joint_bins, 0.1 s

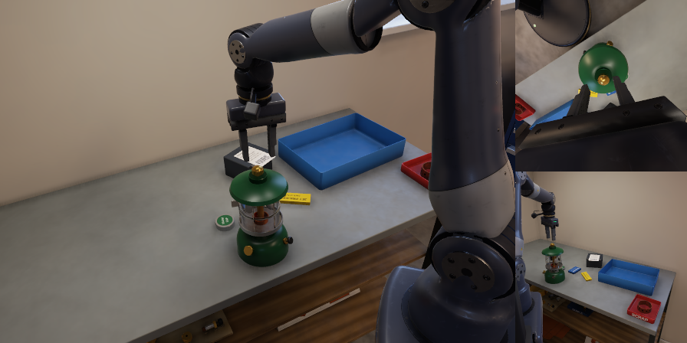R joints 25 24 82 0 74 34, 457 -181 296, 0 0 -100, 85 53 0, 46. Torso joints 544. Base. Camera 232 449 710, 28 -77 -57, -95 -31 -6

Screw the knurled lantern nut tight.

128 118 135 128 131 128 106 128 128 128 128
